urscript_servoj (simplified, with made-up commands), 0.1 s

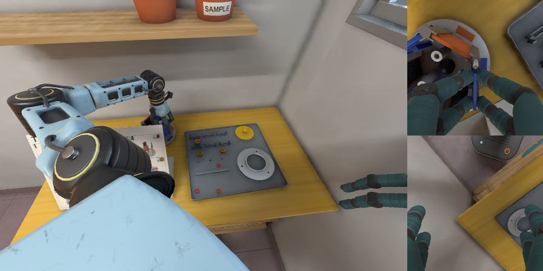R joints -46 147 64 111 -56 80 139, 402 -98 1161, 0 0 -100, -29 96 0, 112, tips 19 -66 131, 19 66 131, -19 66 131, -19 -66 131. L joints 109 110 -122 100 -100 77 -77, 301 575 931, 1 2 -100, 36 -93 -1, 0, tips 19 8 130, 19 -8 130, -19 -8 131, -19 8 131. Torso joints 772. Base. Head 49 50. Camera 103 61 1468, 42 49 -77, 76 -65 0
right: servoj([-0.8104, 2.5583, 1.1253, 1.9290, -0.9803, 1.3970, 2.4208])
right: rq_move(0)
right: set_thumb([0.019, -0.066, 0.131])
right: set_index([0.019, 0.066, 0.131])
right: set_middle([-0.019, 0.066, 0.131])
right: set_ring([-0.019, -0.066, 0.131])
left: servoj([1.9043, 1.9219, -2.1280, 1.7375, -1.7448, 1.3361, -1.3357])
left: rq_move(255)
left: set_thumb([0.019, 0.008, 0.130])
left: set_index([0.019, -0.008, 0.130])
left: set_middle([-0.019, -0.008, 0.131])
left: set_ring([-0.019, 0.008, 0.131])
set_torso([0.772])
set_base([0.000, 0.000, 0.0000])
set_head([0.8629, 0.8708])

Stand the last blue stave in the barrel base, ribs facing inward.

right: servoj([-0.8104, 2.5575, 1.1250, 1.9300, -0.9805, 1.3967, 2.4211])
left: servoj([1.9027, 1.9216, -2.1392, 1.7371, -1.7472, 1.3211, -1.3340])
left: set_thumb([0.019, -0.001, 0.126])
left: set_index([0.018, 0.009, 0.121])
left: set_middle([-0.020, 0.011, 0.121])
left: set_ring([-0.020, -0.011, 0.121])
set_base([0.000, 0.000, 0.0001])
set_head([0.8604, 0.8703])
